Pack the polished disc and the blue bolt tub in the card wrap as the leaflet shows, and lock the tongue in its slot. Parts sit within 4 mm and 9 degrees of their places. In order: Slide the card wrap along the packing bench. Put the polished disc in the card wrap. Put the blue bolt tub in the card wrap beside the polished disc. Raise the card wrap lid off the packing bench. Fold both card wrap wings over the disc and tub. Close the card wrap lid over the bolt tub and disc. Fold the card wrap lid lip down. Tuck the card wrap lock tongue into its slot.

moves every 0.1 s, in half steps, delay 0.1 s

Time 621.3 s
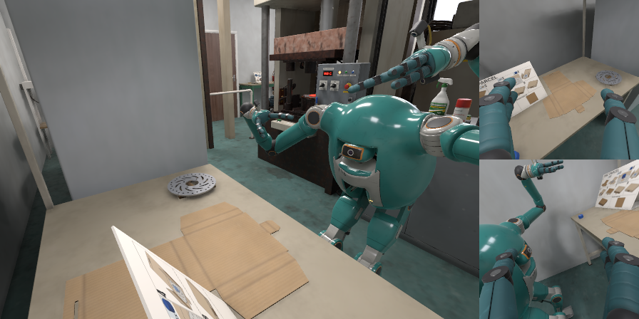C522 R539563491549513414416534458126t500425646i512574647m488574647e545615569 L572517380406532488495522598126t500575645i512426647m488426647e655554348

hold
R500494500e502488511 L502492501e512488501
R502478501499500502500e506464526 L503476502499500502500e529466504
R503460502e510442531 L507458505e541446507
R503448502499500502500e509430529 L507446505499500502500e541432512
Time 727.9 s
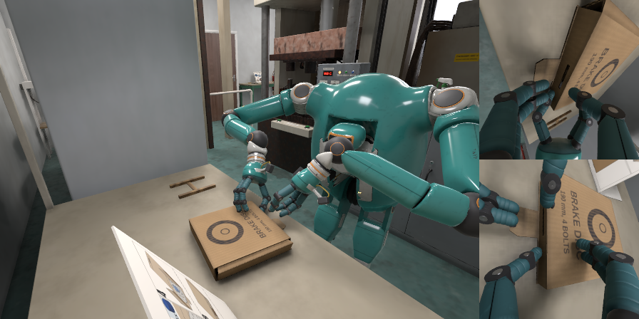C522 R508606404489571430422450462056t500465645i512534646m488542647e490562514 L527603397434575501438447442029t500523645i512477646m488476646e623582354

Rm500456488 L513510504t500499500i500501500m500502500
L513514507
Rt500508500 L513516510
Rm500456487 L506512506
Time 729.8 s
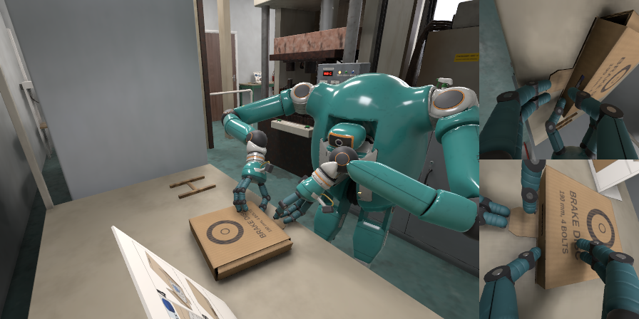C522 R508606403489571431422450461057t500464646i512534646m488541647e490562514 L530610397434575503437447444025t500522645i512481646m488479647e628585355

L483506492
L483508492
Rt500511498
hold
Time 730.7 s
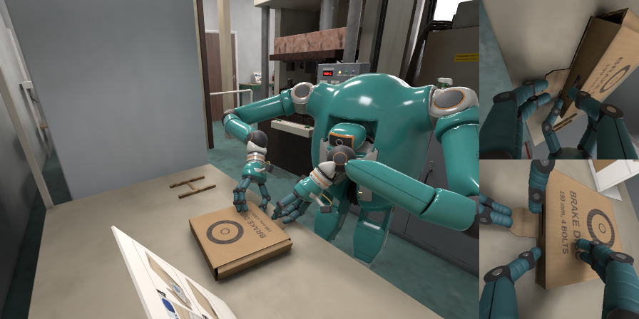C522 R508606403489571431422450461056t500464645i512534646m488541647e490562514 L529609396435576504436448444027t500522645i512475646m488479647e626584354

Rt500512498 L487490496i500508500
L489488497i500511499
L490490499i500514498
L491492497i500515497
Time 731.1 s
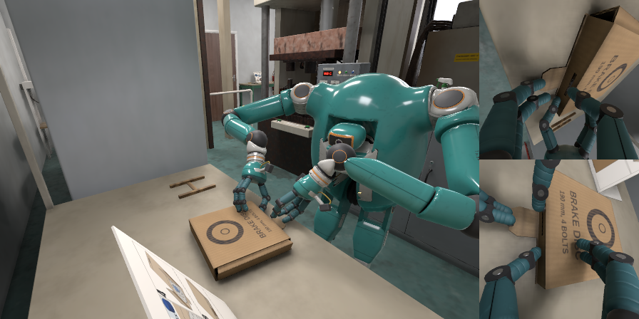C522 R508606403489571431423450461056t500464646i512534646m488541647e490562514 L528607396435576504436448444029t500522645i512471649m488479647e625583354

Li500516496
Li500517496
L490500496i500517495
Li500518495
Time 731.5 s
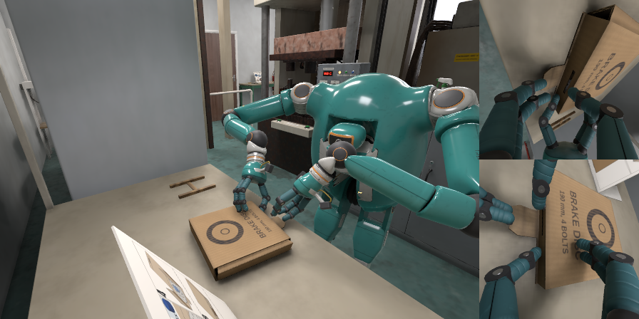C522 R508606403489571431423450461056t500464646i512534646m488541647e490562514 L528606396435576504436448444028t500522645i512473649m488479647e625583354

Li500518494
Li500518494
Li500518494
Li500518495
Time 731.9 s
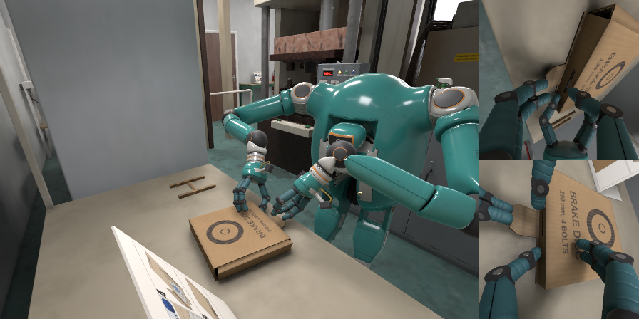C522 R508606403489571431423450461056t500464646i512534646m488541647e490562514 L528606396435576504436448444027t500522645i512476647m488479647e625583354

hold
hold
Li500517495
hold
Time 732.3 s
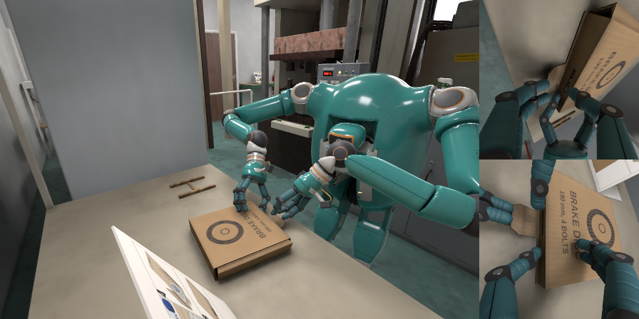C522 R508606403489571430423450461056t500464646i512534646m488541647e490562514 L528606396435576504436448443026t500522645i512478646m488479647e625583354

hold
Rt500512498 L487498490
L489496492i500517496
L490496490
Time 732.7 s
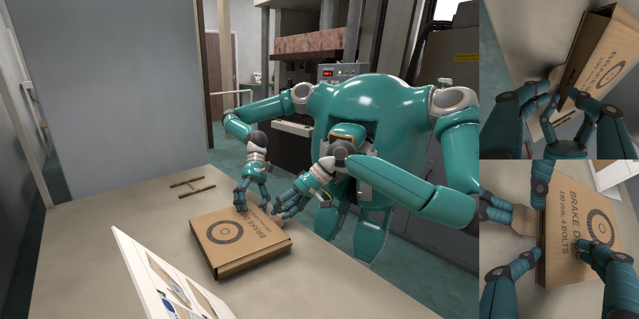C522 R508606403489571430423450461056t500464646i512534646m488541647e490562514 L528605396435576504436448443025t500522645i512479646m488479647e625583354

L488500489
Li500511497
Li500507498
Li500493502
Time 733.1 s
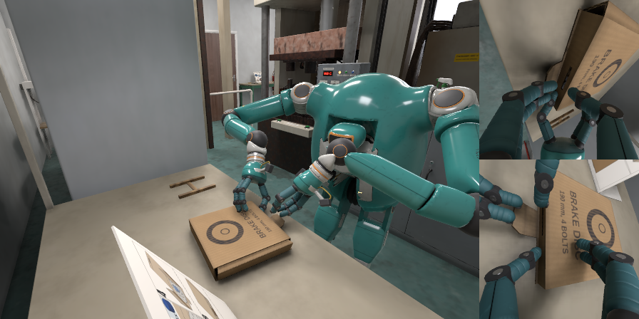C522 R508606403489571430423450461056t500464646i512534646m488540647e490562514 L527604396435576503436447444019t500522645i512492643m488479647e625582354

Li500487504
Li500487503
Li500492502
L499500499
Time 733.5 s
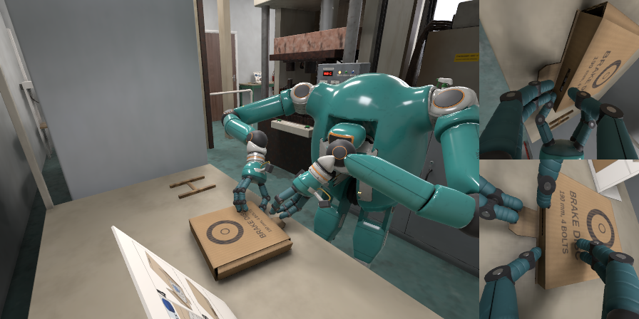C522 R508606403489571430423450461056t500464646i512534646m488540647e490562514 L527604395434575503437447444024t500522645i512483646m488479647e625582354

hold
hold
L507506504
L519510510
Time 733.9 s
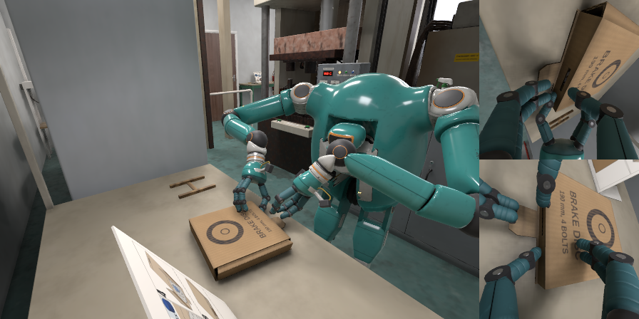C522 R508606403489571430423450461056t500464646i512534646m488540647e490562514 L527604395434575503437447444025t500522645i512479647m488479647e625582354

L517520508
L509524503
L499520499e507502498
L493512496
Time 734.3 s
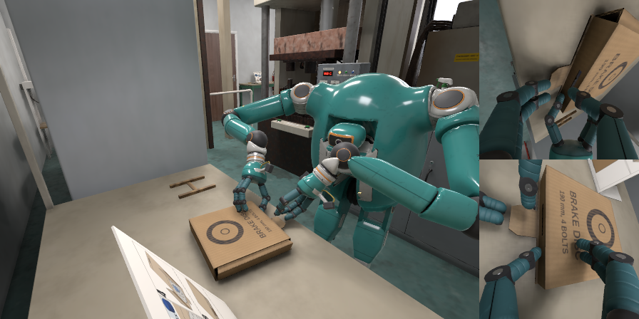C522 R508606403489571430423450461056t500464646i512534646m488540647e490562514 L531608397434575503437447444025t500522645i512479647m488479647e628585354

L490506493
L489502495
L489496495
L489492495
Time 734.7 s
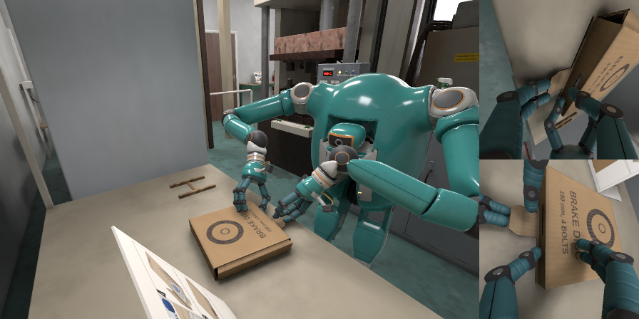C522 R508606403489571430423450461056t500464646i512534646m488540647e490562514 L530609397434575503437447444025t500522645i512479647m488479647e627584354

L487490493
L487488493
Li500503499
Li500504499
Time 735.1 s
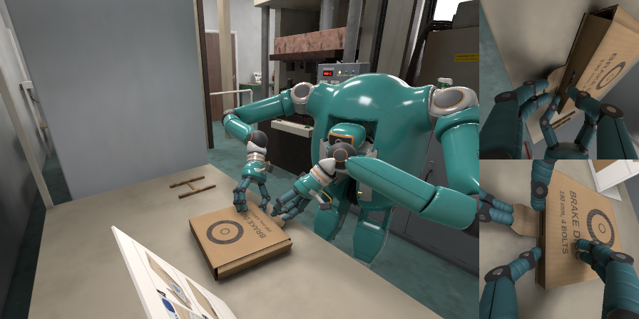C522 R508606403489571430423450461056t500464646i512534646m488540647e490562514 L528606396434575504436447444027t500522645i512476647m488479647e626582354

L493502496i500505499
Li500505499
Li500506499
hold
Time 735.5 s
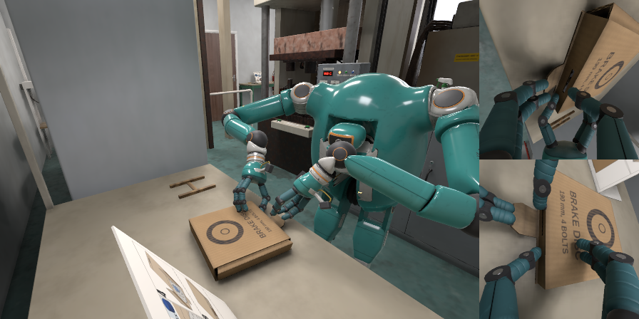C522 R508606403489571430423450461056t500464646i512534646m488540647e490562514 L528606396435575504436447444027t500522645i512476647m488479647e625582354

L497508497i500507499
L503512500
L507514501i500507499
L510510504
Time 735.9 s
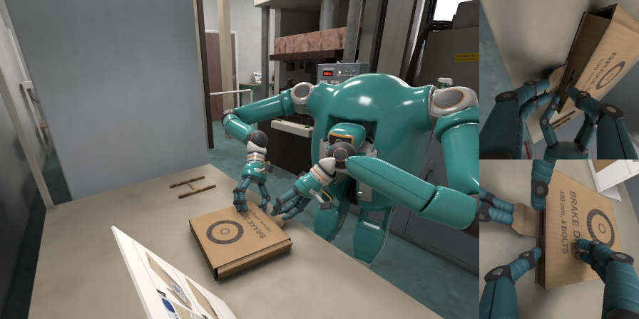C522 R508606403489571430423450461056t500464646i512534646m488540647e490562514 L529606396434575504436447444026t500522645i512478647m488479647e626583354

L510506504
Li500499500
Li500497500
Li500496501
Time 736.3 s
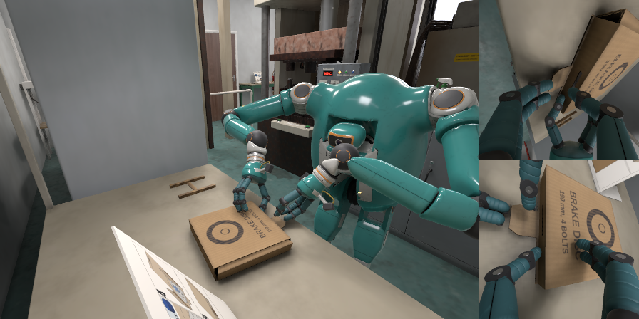C522 R508606403489571430423450461056t500464646i512534646m488540647e490562514 L531607397434575503437447444024t500522645i512482646m488479647e628584354

hold
hold
L494506497i500499500
L493506496
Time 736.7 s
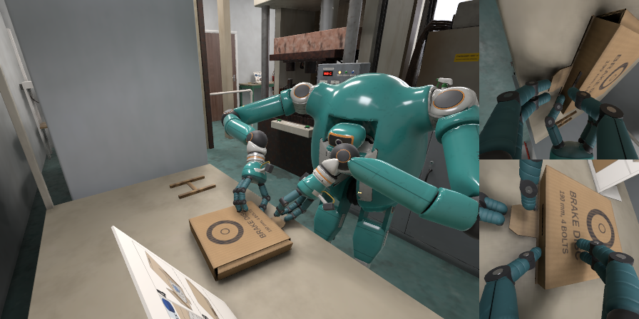C522 R508606403489571430423450461056t500464646i512534646m488540647e490562514 L531608397434575503437447444025t500522645i512479647m488479647e628584354

L490504496
L489500495
L489496495
L489492495
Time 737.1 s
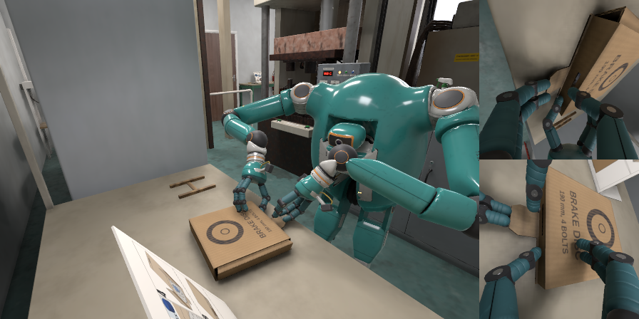C522 R508606403489571430423450461056t500464646i512534646m488540647e490562514 L529608396434575503436447444026t500522645i512478647m488479647e627584354

L487490493
L486490492i500502500
L484492490i500504499
L486496492
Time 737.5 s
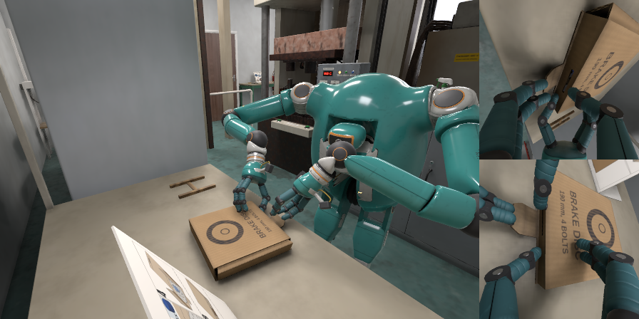C522 R508606403489571430423450461056t500464646i512534646m488540647e490562514 L527605395435575504436447444028t500522645i512474647m488479647e625582354

Li500508499
Li500509499
Li500510499
Li500511498
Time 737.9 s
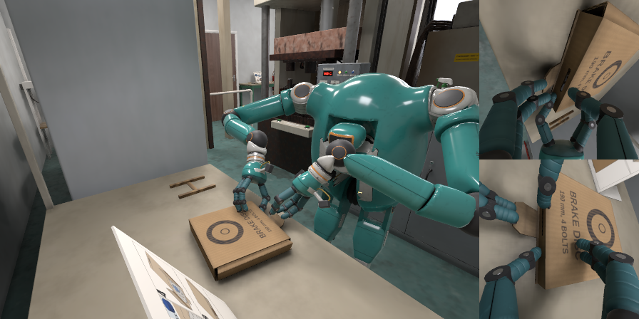C522 R508606403489571430423450461056t500464646i512534646m488540647e490562514 L527604395435576504436448444028t500522645i512474647m488479647e624582354

L490502496i500511498
L487498493i500512498
L486496492
L484496490i500511499
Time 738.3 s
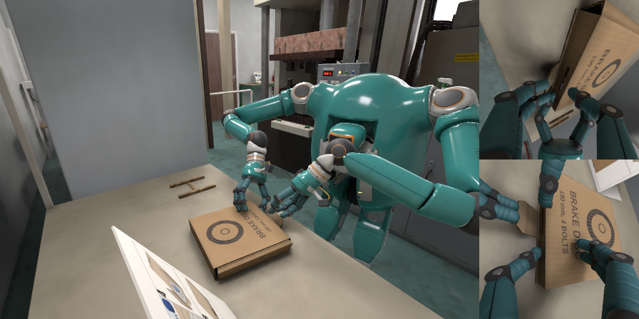C522 R508606403489571430423450461056t500464646i512534646m488540647e490562514 L527603395435576504436448444026t500522645i512478646m488479647e624581353

L487500490
L491504492
Li500502500
Li500499500
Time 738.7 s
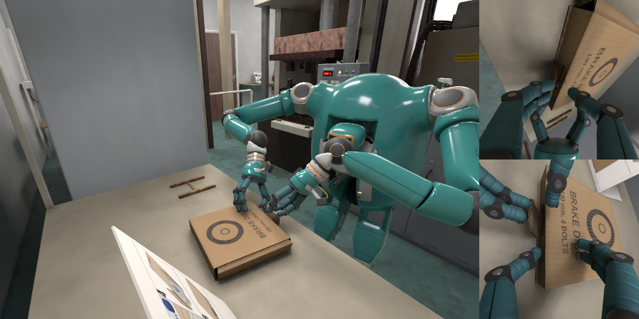C522 R508606403489571430423450461056t500464646i512534646m488540647e490562514 L525602395434575504436447444022t500522645i512486645m488479647e623581353

Li500497501
L497506497499500499500t500496500i500500501m500504500
L507508504496502493500i500499501m500505500
L517510514490502487500t500495500i500499500m500505500
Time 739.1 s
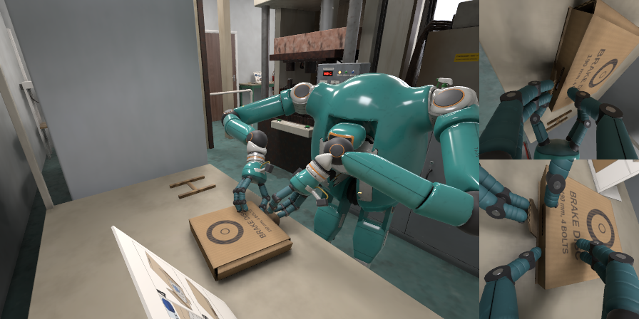C522 R508606403489571430423450461056t500464646i512534646m488540647e490562514 L525603395435576503436447444021t500520645i512484646m488481647e623581353

L517518517485504481500t500499499i500502499m500501499
L513526512484504473500t500497499i500505499m500502499
L504532507485504472500t500495499i500506499m500504499
L497530503488504475500t500495499i500505499m500504499
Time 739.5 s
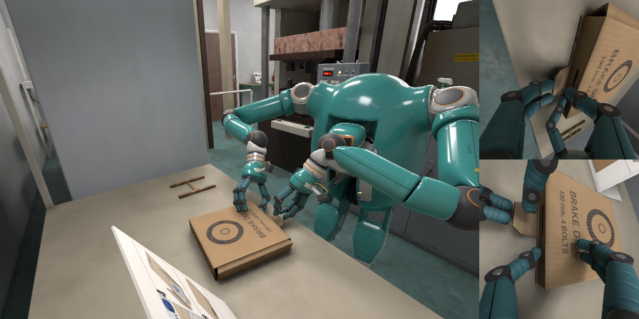C522 R508606403489571430423450461056t500464646i512534646m488540647e490562514 L530607398448585496426452452014t500516644i512486646m488484646e617578354

L496518499494502483500t500501500i500499500m500500501
Lt500503501i500496501m500498501
hold
Lt500501501i500498501
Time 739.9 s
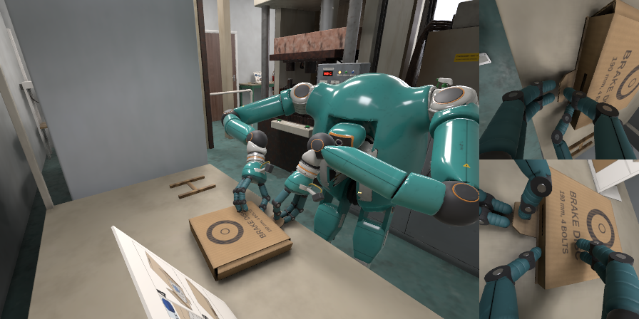C522 R508606403489571430423450461056t500464646i512534646m488540647e490562514 L530610398456590493421458455012t500516645i512486646m488486646e612576356

hold
L491504497500500497500
L487506493501500496500
L486504492
L486500492
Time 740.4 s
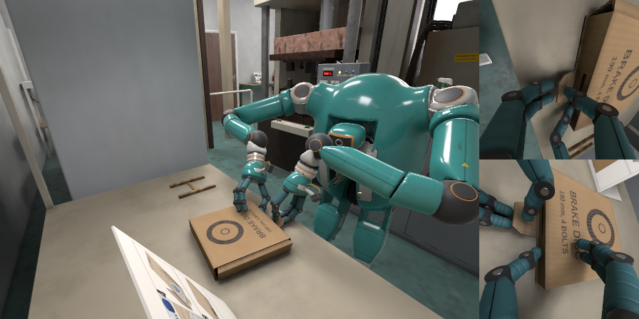C522 R508606403489571430423450461056t500464646i512534646m488540647e490562514 L529611397458590493421459455014t500516645i512485647m488485646e611575357

hold
L494500497
hold
hold
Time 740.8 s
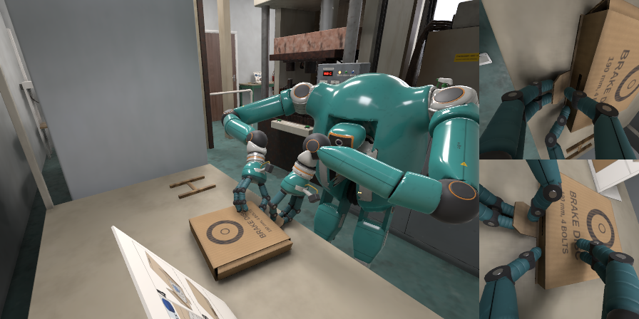C522 R508606403489571430423450461056t500464646i512534646m488540647e490562514 L527610397458590493421460454014t500516645i512485647m488484647e610575357

L499500499t500496500i500504500m500504500
L500498500t500495500i500505500m500505500
Li500505500m500505500
Lt500495500i500505500m500499500
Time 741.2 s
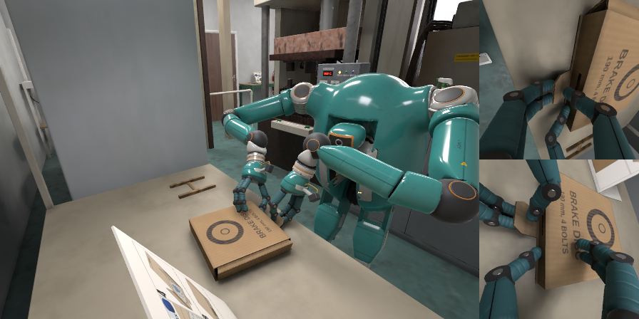C522 R508606403489571430423450461056t500464646i512534646m488540647e490562514 L527610397458590493421459454009t500513645i512487647m488486647e610575357

Lt500495500i500505500
Lt500495500i500505500
L497506497t500500499i500502499m500502499
L497508497t500491495i500509495m500510496
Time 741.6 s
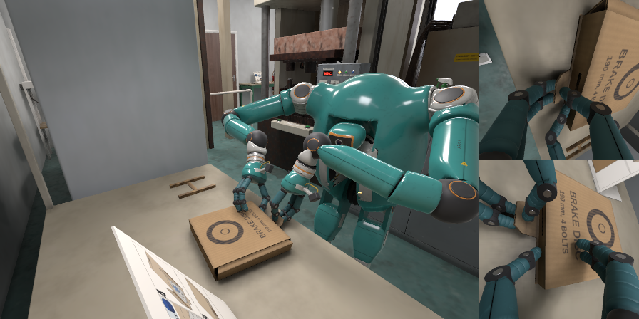C522 R508606403489571430423450461056t500464646i512534646m488540647e490562514 L527610397458590493421459454003t500509646i512491648m488486647e610575357

Lt500482490i500516492m500517494
Lt500476486i500520489m500519491
L499504499i500519490m500517492
Rt500511498 Lm500517492
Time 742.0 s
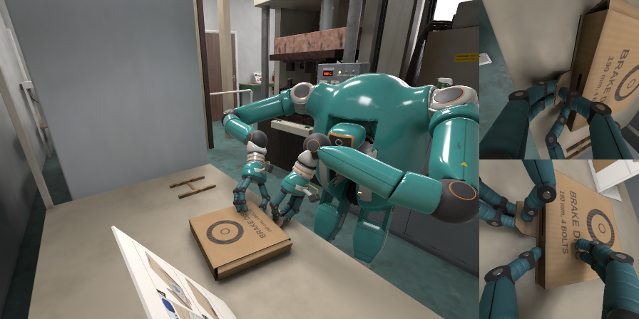C522 R508606403489571430423450461056t500464646i512534646m488540647e490562514 L527610397457590493421459454000t500507644i512493646m488490646e610575357

Lt500478487i500519490
hold
hold
L497506497
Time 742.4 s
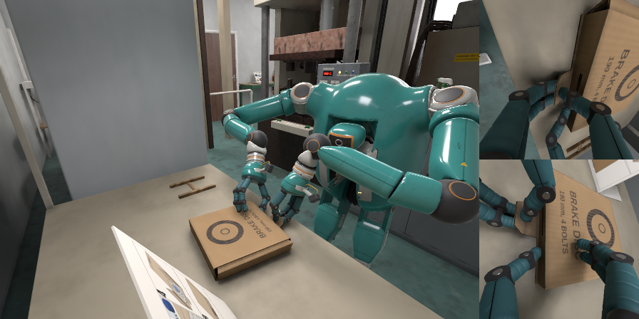C522 R508606403489571430423450461056t500464645i512534646m488540647e490562514 L527610397457590493421459455000t500507644i512493646m488490645e610575357

L494510497
L491512495496500499500
L489512495492500500500
L486510492492498500500
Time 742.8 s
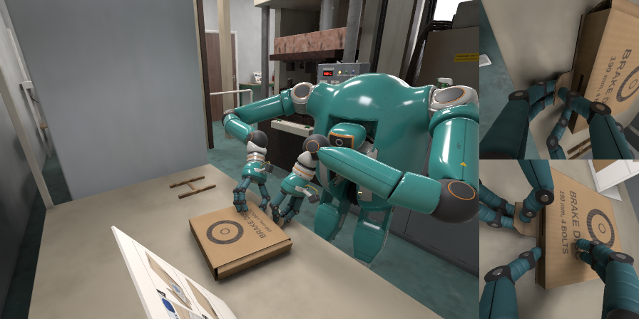C522 R508606403489571430423450461056t500464645i512534646m488540647e490562514 L527611397457590491421458456000t500506643i512492646m488490646e610575357

L486508492494498500500t500481489i500521489m500518492
L486508492
hold
Lt500483491i500523488m500520491
hold
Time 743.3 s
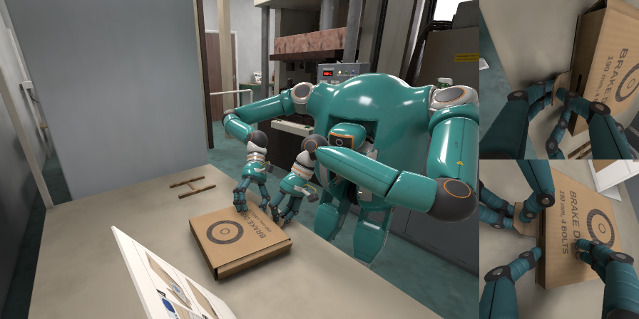C522 R508606403489571430423450461056t500464645i512534646m488540647e490562514 L527612397457590488421457457000t500503642i512491646m488489646e608575358

L490506493t500488494i500517492m500514494
L496502496t500497498i500505498m500504498
L501498499500500497500t500501500i500499500m500499500
L504494501503500494500t500502500i500498500m500498500
L506490503
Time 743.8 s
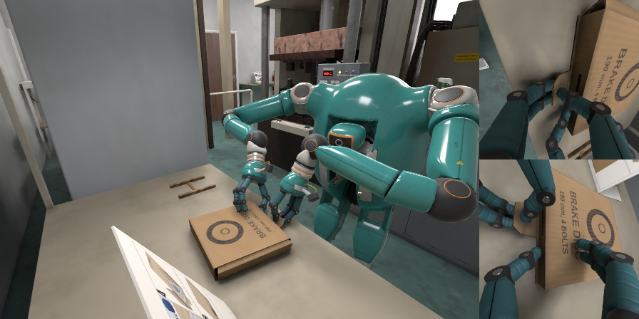C522 R508606403489571430423450461056t500464645i512534646m488540647e490562514 L527611397458590488421457457000t500505643i512490647m488488646e608574358

L503492503
L500496500t500499499
L496498499
Lt500499499
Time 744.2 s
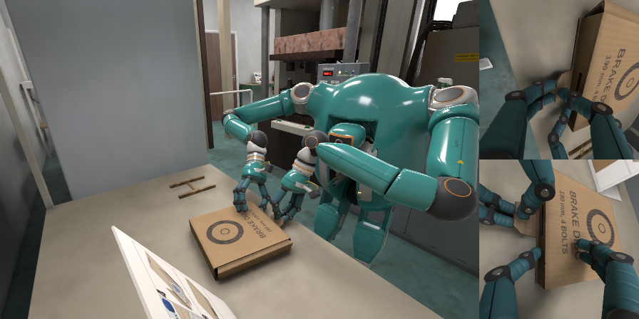C522 R508606403489571430423450461056t500464645i512534646m488540647e490562514 L528609397459591489420459456002t500507643i512488647m488486646e608574357

R499536504 Li500501499
hold
L496502499500500497500t500499500
L494504497500502492500
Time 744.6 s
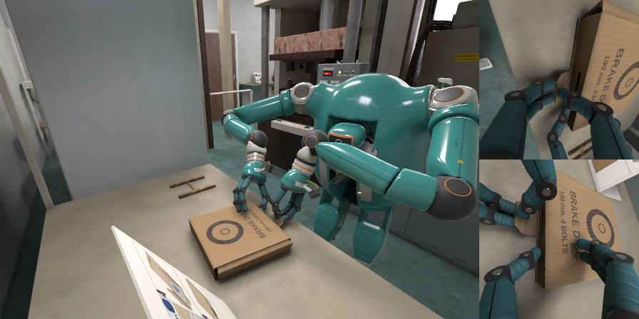C522 R508606403489571430423450461056t500464645i512534646m488540647e490562514 L528609397459591489420459456002t500506642i512488646m488486646e608573357

L493506496498502487500
L494504497498500490500i500502500
Rt500512499
hold
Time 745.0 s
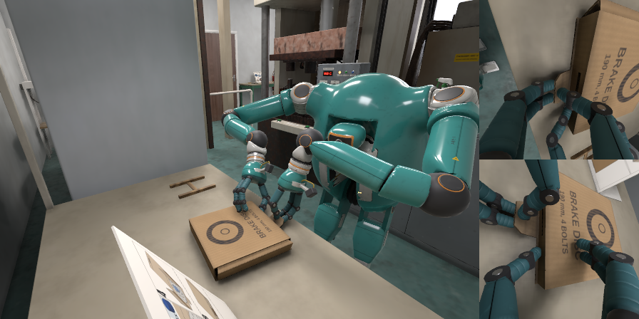C522 R508606403489571430423450461056t500464645i512534646m488540647e490562514 L527609397465593488417464457001t500505642i512487647m488486646e605572359

hold
L496504499500500497500t500507503m500505500
L496504499500500494500i500501499
L497502497500500494500t500506503m500505500
L497502497503500494500m500502500
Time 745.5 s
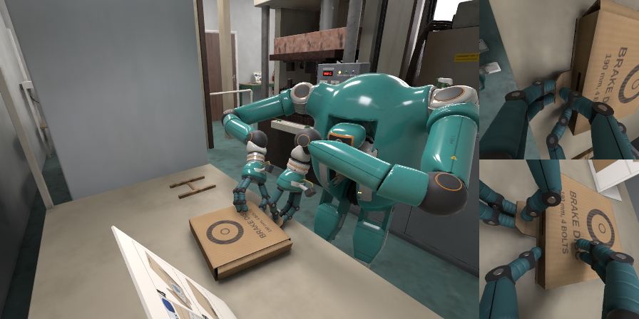C522 R508606403489571431423450461056t500464646i512534646m488540647e490562514 L527610397467594488416465457004t500510644i512489647m488488647e604571359

L497504497504500490500t500492497i500507498m500506497
L497504497507500484500t500482491i500514494m500513493
L496506499510502481500t500476486i500519491m500519490
Rt500511498 L496508499510502481500t500478487
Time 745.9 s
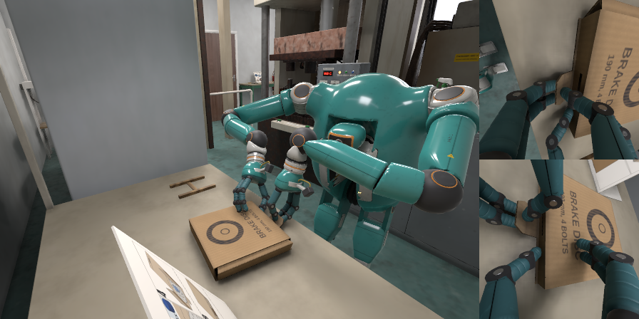C522 R508606403489571431423450461056t500464646i512534646m488540647e490562514 L527610397474596491414473457001t500509644i512492645m488492646e602570360

L496510499508500486500m500517492
L494510497505500489500
Lt500480489
hold
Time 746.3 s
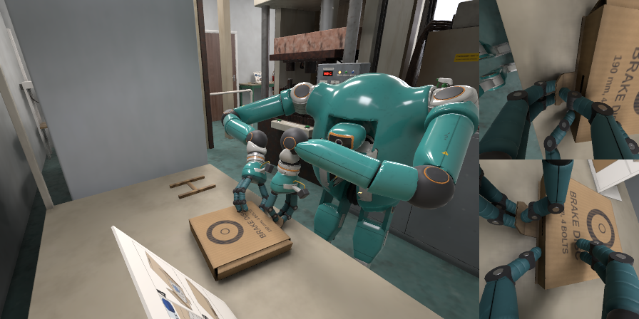C522 R508606403489571431423450461056t500464646i512534646m488540647e490562514 L527611397485599496411485456000t500508643i512492645m488492645e599569362

hold
L496510499
L494512497500500503500
L493512496499500504500
